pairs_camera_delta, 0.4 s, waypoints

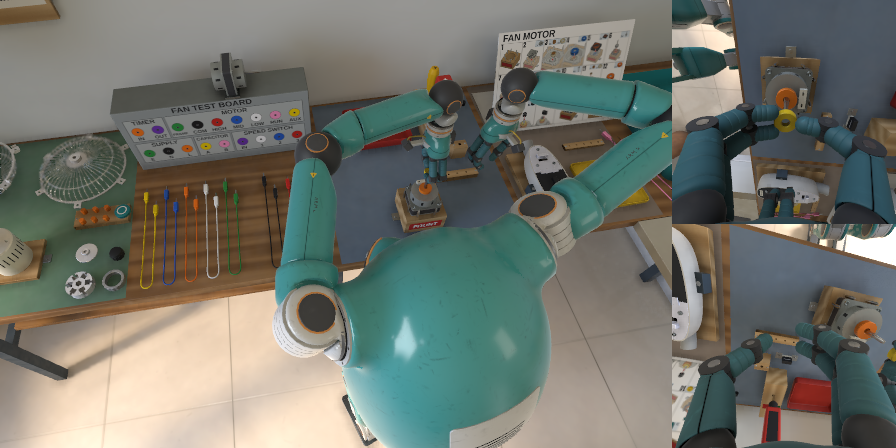R 379 -164 1111, 0 52 85, -91 35 -22, 25, tips 0 -22 145, 12 20 147, -12 20 147. L 235 -127 1108, 2 58 81, -15 -80 58, 15, tips 0 20 129, 12 -13 131, -12 -12 131. Base. Camera 1068, -1 -52 -85

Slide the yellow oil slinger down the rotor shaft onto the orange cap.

R: position x=+0 y=+0 z=+0 grip=-1 thumb thumb_x=+0 thumb_y=+0 thumb_z=+0 index index_x=+0 index_y=+0 index_z=-1 middle middle_x=+0 middle_y=+0 middle_z=-1 | L: position x=+0 y=+5 z=+7 rotation rx=+1.8 ry=+0.2 rz=-0.1 grip=-15 thumb thumb_x=+0 thumb_y=-3 thumb_z=-1 index index_x=+0 index_y=+2 index_z=-1 middle middle_x=+0 middle_y=+2 middle_z=-1 | base forward=+0 left=+0 turn_left=+0.0
